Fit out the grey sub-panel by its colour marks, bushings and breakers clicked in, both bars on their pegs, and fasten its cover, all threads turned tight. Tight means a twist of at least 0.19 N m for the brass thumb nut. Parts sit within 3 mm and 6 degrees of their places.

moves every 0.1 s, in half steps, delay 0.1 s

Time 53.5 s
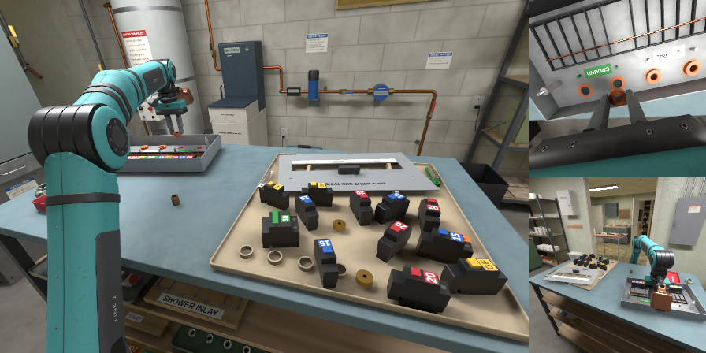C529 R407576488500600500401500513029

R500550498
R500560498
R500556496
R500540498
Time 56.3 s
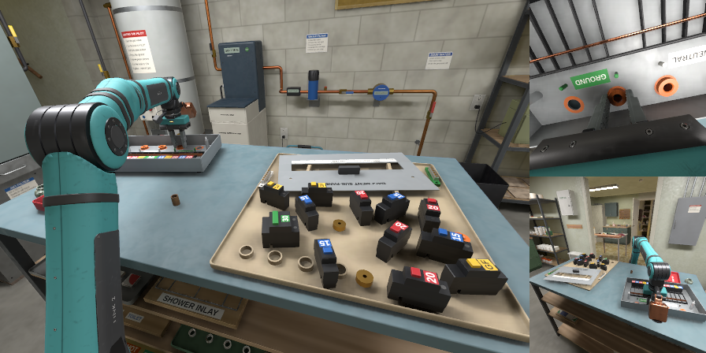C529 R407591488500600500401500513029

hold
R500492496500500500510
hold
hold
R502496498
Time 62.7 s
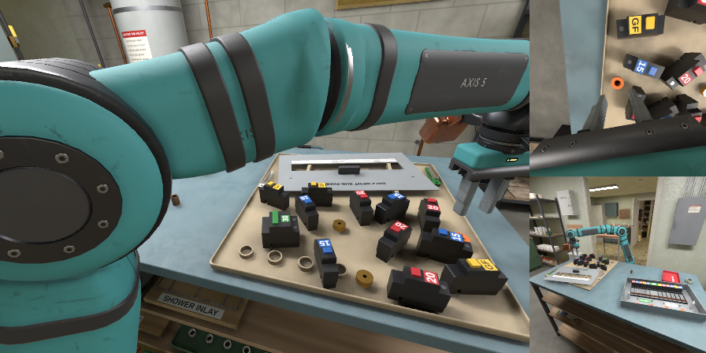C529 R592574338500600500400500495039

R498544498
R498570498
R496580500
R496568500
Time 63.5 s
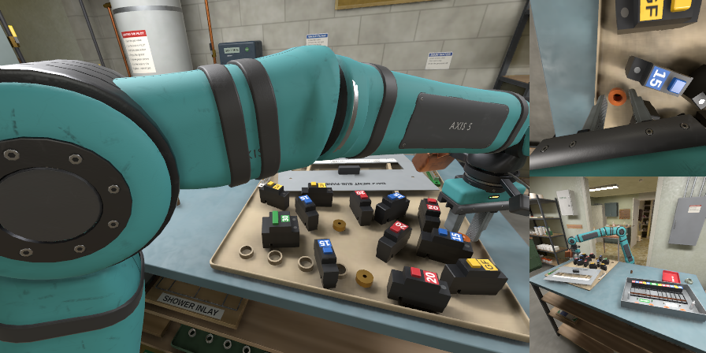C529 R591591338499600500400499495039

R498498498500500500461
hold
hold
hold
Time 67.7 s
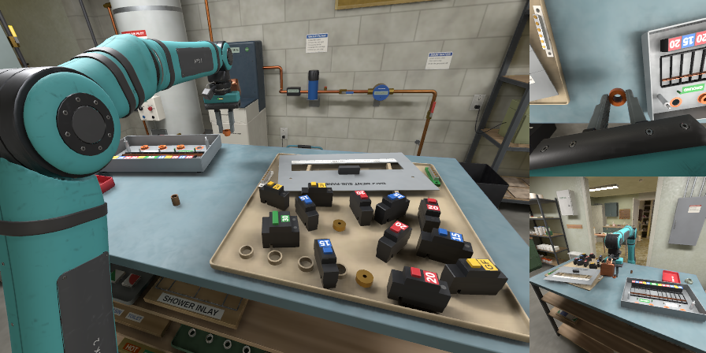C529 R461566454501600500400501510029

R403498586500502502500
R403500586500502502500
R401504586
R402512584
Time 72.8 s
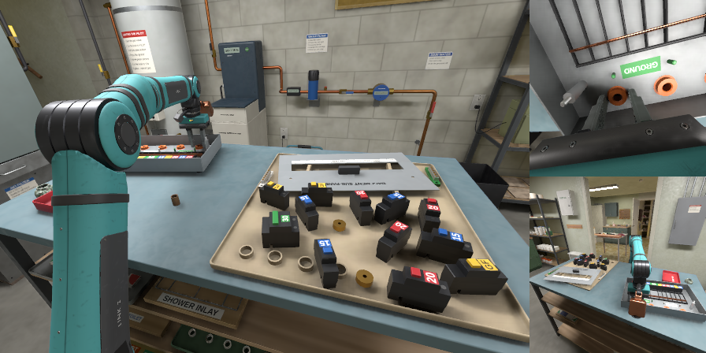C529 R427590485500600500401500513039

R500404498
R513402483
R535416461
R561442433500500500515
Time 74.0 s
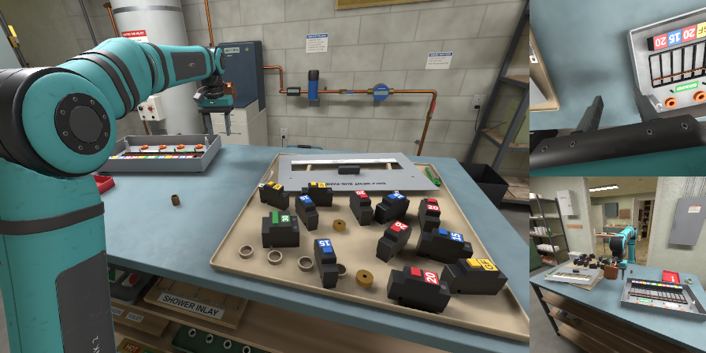C529 R459569452500600500401500516054

R594496400500506500500
R594496400500506500500
R594496400500508500500
R592496398500508498500
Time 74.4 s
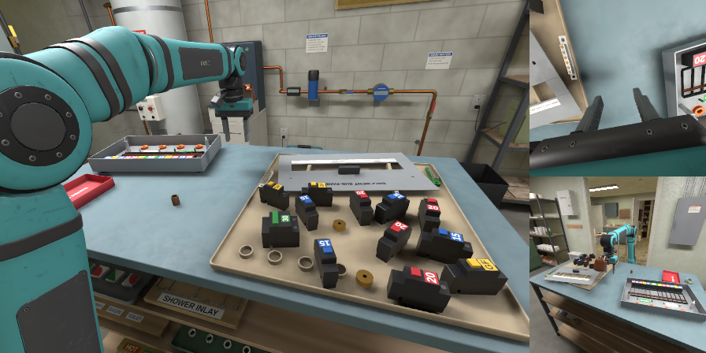C529 R476569435499600500402499520054

R592498398500510498500
R594498398498510498500
R594498398498510500500
R594498400498512500500
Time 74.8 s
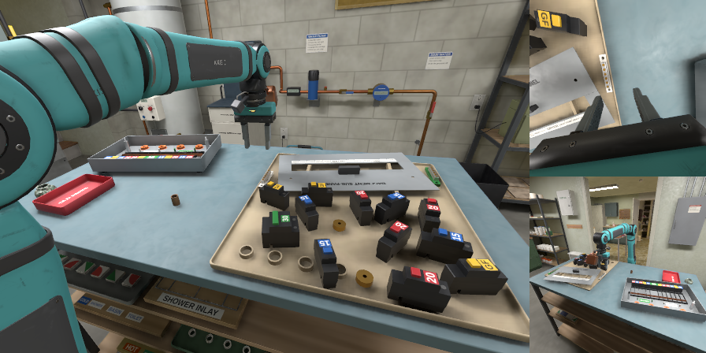C529 R493569417500600500403500526054

R594496400500512498500
R594496400500512498500
R594496398500512498500
R592496398500510498500
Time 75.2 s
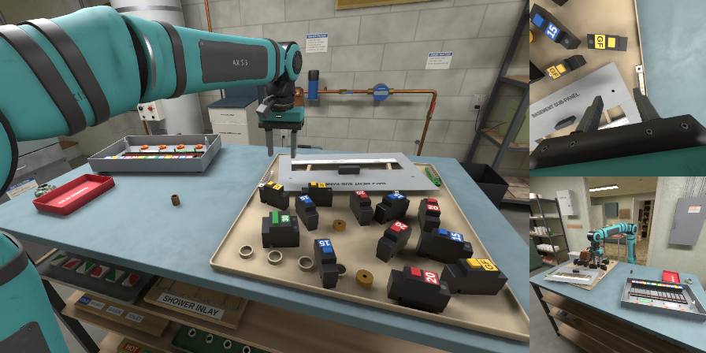C529 R510569399499600500406499533054

R594498400500510498500
R594498400500510498500
R594498400498510500500
R592498400498508500500
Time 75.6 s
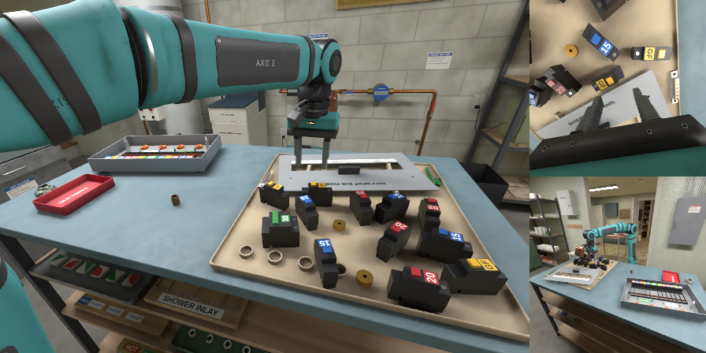C529 R527569382500600501408499539054

R592496400498508500500
R594498400500508498500
R594498400
R594498400500506498500
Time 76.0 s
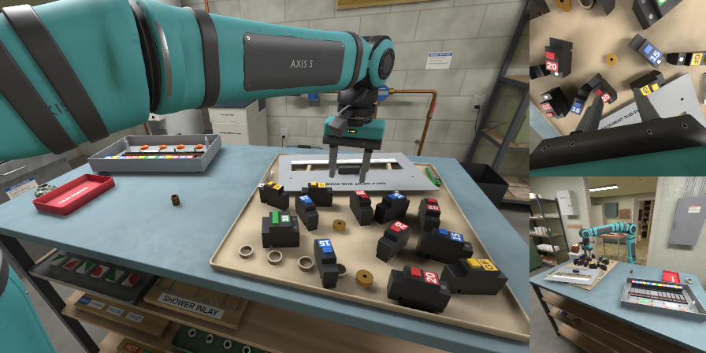C529 R544569364499600501410499544054

R592496400
R594498400498504498500
R594500400498504498500
R591506404
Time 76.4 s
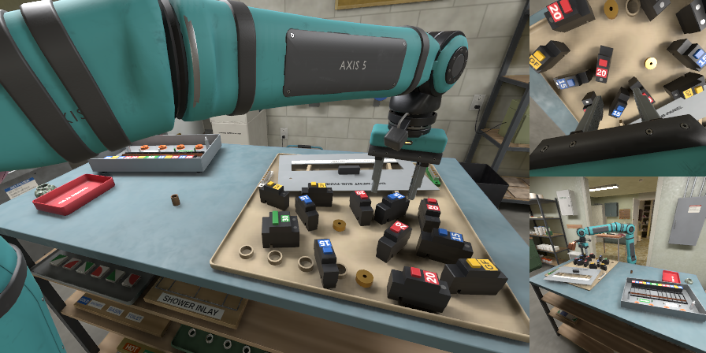C529 R561569346500600501411499546054

R585512411
R569518428498502498500
R546524452
R522518474
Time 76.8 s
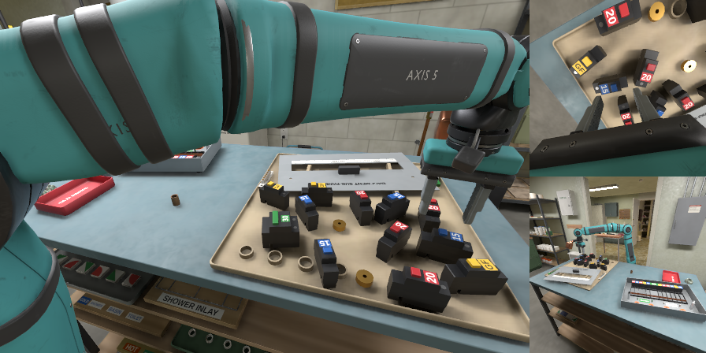C529 R575572331500600500412500548054

R507510489
R500502498500500500500
hold
hold
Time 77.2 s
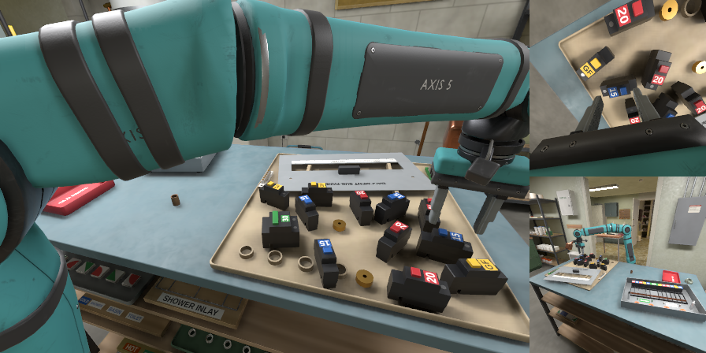C529 R577574329500600500412500548054

hold
hold
hold
R496498502
R494498502
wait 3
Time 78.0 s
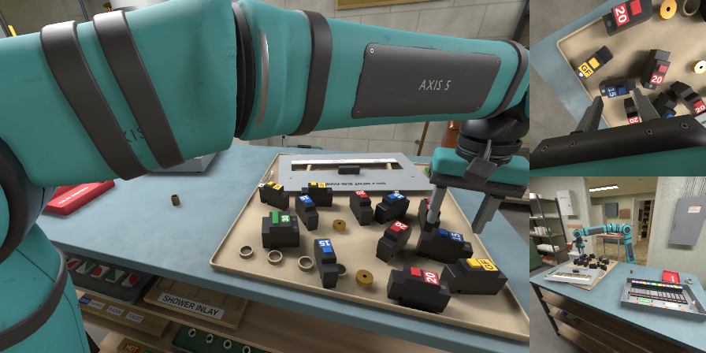C529 R577574330500600500412500548054

R498518498
R498536498
R496548498
R496540498
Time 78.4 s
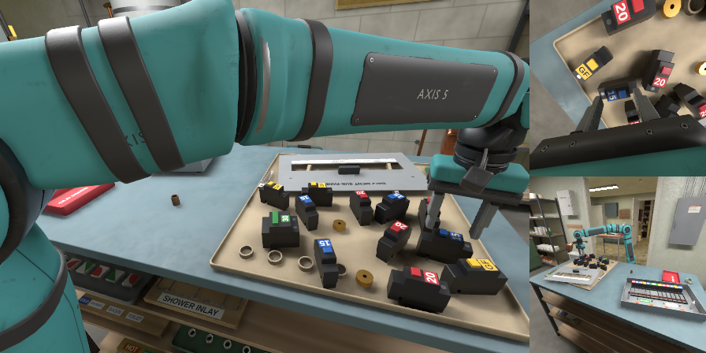C529 R577578330500600500412500548054

R496524498
hold
hold
R498498500500500500460
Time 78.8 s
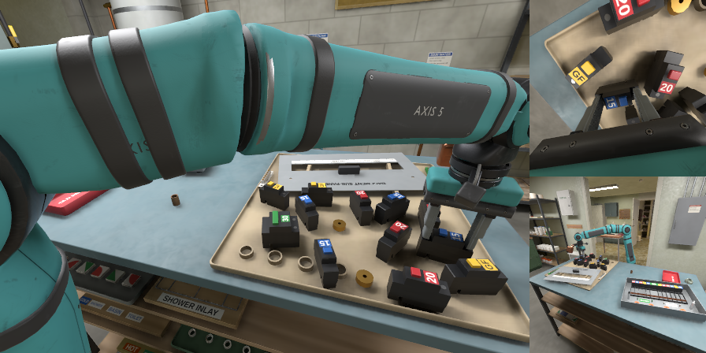C529 R577583330500600500412500548054

R498498500500500500460
R498498500500500500460
R498498500500500500490
R498498500500500500490
R498498500500500500490
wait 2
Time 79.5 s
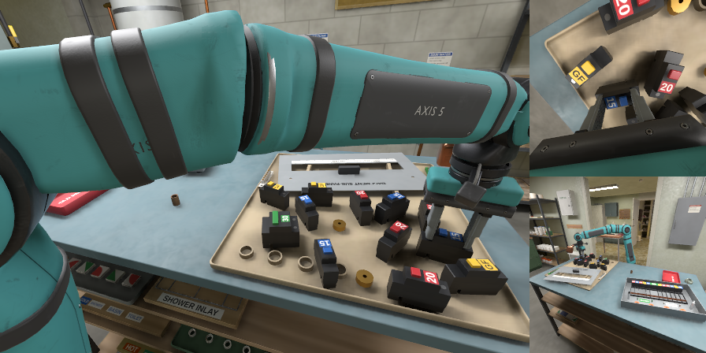C529 R577583330499600500412500548044

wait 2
R498476500
R498450500
R496410500
R490386503
R467388517
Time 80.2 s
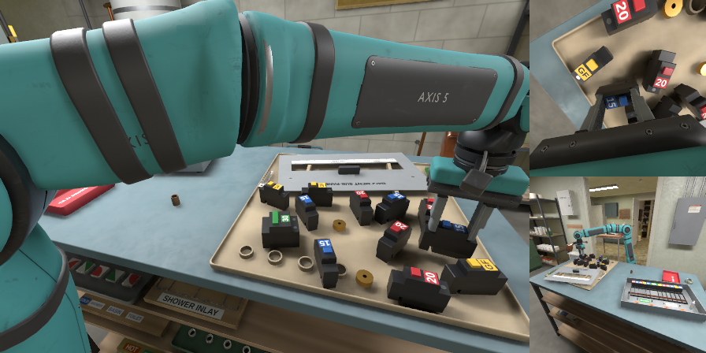C529 R577576330499600500412500548044

R441406535
R412438553500502498500
R395462565500504500500
R385484569500506500500
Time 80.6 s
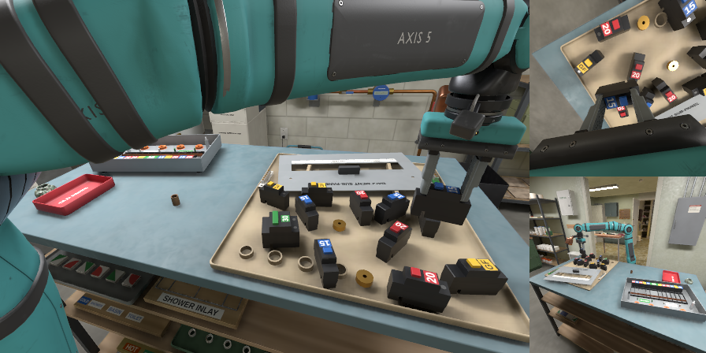C529 R569559335500600500412500548044

R383492572502506500500
R383498572502508500500
R383498572502510500500
R383498572500512502500
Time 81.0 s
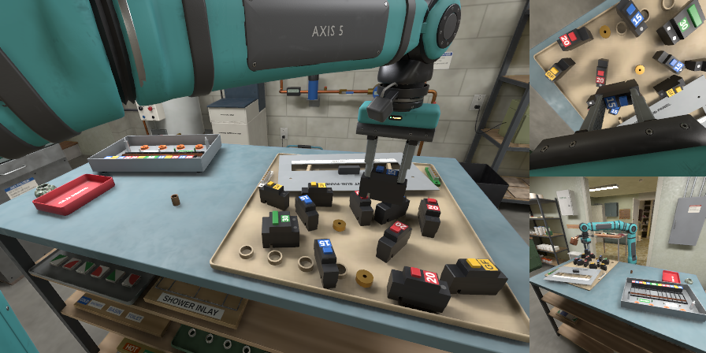C529 R548557347500600500414501552044

R383498574500512502500
R383496574500514500500
R383498572502516500500
R381496572502516500500
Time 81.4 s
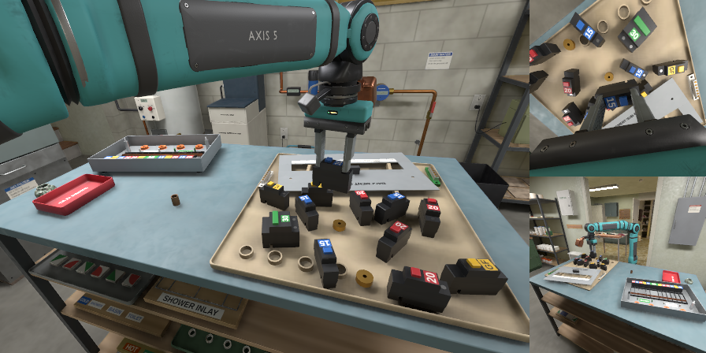C529 R528557360500600499418501558044

R383498572502518502500
R383498572500520502500
R383498572500522502500
R383496572502522500500
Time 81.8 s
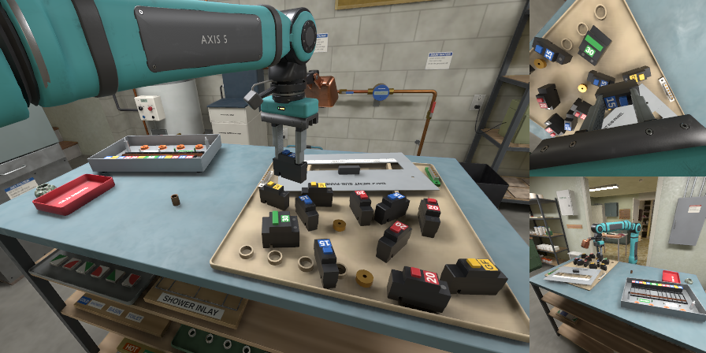C529 R507557373500600499425501567044

R383498572502524500500
R385498571502526500500
R385498573500528502500
R385498573500528502500
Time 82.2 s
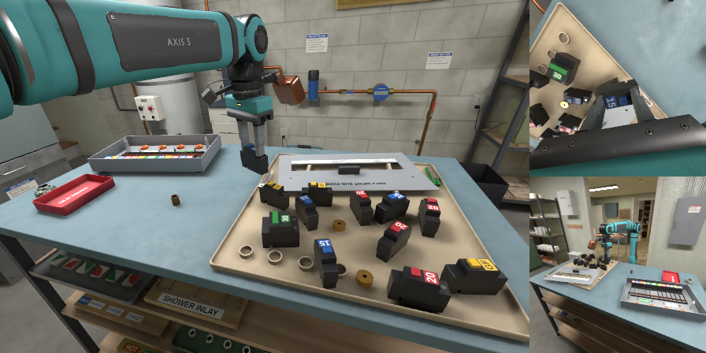C529 R487557385501600500436501577044

R383498574500530502500
R383498572502532502500
R383498572502532502500
R385498571500532502500
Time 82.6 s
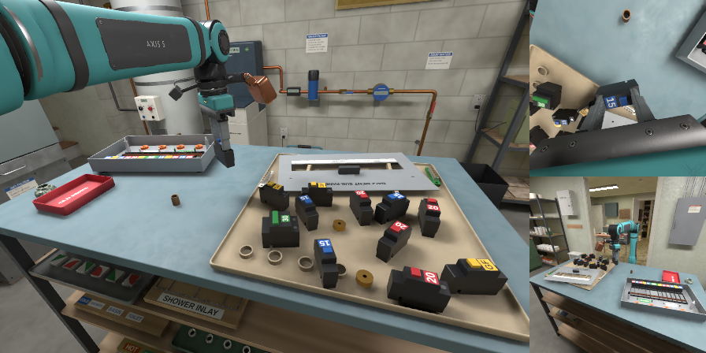C529 R466557398500600499451501587044

R385498573500530502500
R385498573500530500500
R383498572500528500500
R383498572500528500500
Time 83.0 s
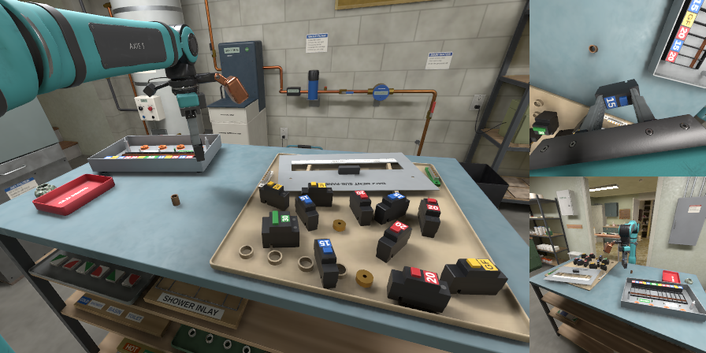C529 R446557411500600500468501595044

R385498571500526502500
R385498571502524502500
R385498571502522502500
R385498571500520502500
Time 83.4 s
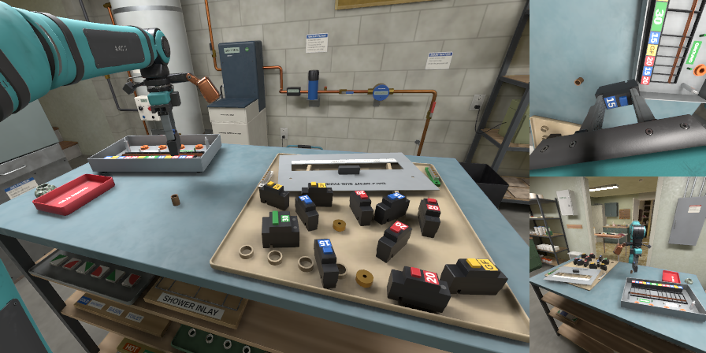C529 R425557424501600499484501599044

R385498571500520502500
R385498571500518502500
R385498569502516502500
R385496569500514502500
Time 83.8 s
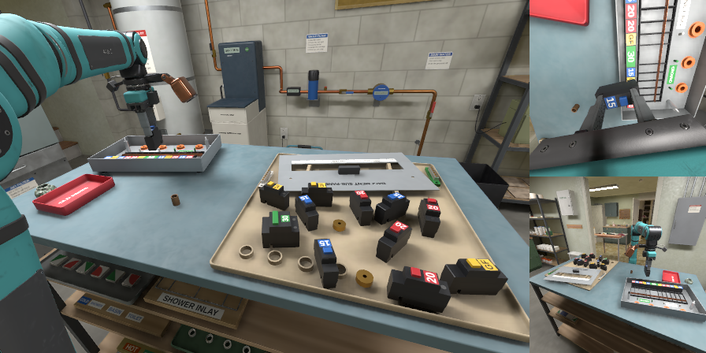C529 R404557437500600500497500600044

R387498569500514500500
R387498571500512500500
R387498569500510500500
R385500569500510502500
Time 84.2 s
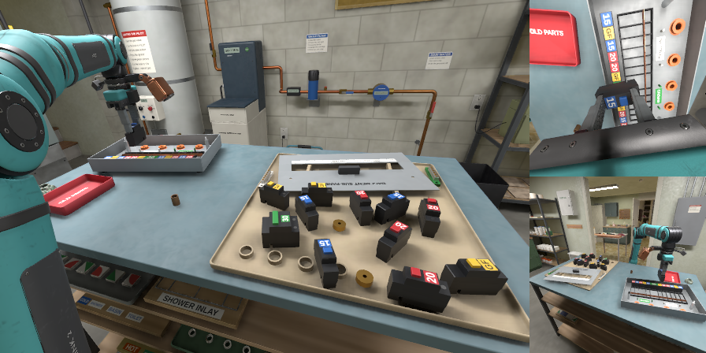C529 R384557450501600499506501600044

R387504567500508502500
R395512565502506502500
R406518556502504502500
R433524539
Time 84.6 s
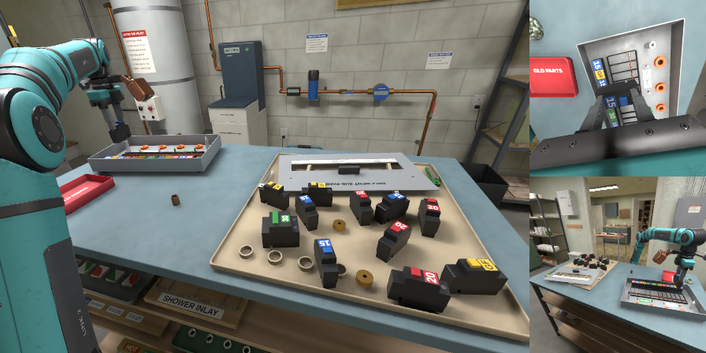C529 R363558462500600499511501599044

R460524521500502500500
R485516507500502500500
hold
hold
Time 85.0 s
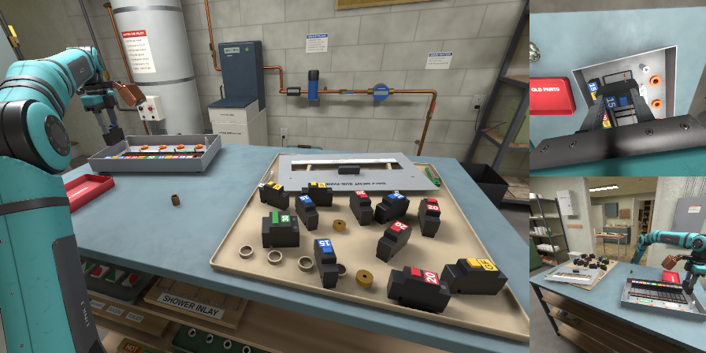C529 R354563468500600500512500599044

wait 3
R502496494
R504496494
hold
hold
